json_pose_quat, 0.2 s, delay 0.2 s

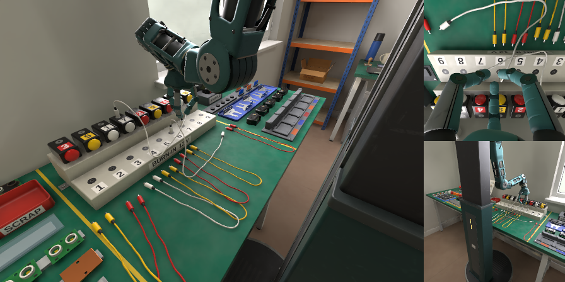R 398 -118 139, 5 0 -100, 48 88 3, 19, tips 0 -18 152, 15 9 152, -15 9 152. Base. Camera -40 304 442, 48 -66 -58, -80 -60 2
{"arm": {"position": [0.398, -0.118, 0.139], "rotation": [0.024, 0.246, 0.969, 0.008], "gripper": 0.019, "thumb": [0.000, -0.018, 0.152], "index": [0.015, 0.009, 0.152], "middle": [-0.015, 0.009, 0.152]}, "base": [0.000, 0.000, 0.000]}

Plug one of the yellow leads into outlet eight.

{"arm": {"position": [0.396, -0.118, 0.140], "rotation": [0.025, 0.246, 0.969, 0.008], "index": [0.016, 0.009, 0.152], "middle": [-0.016, 0.009, 0.152]}, "base": [-0.030, 0.000, -0.001]}
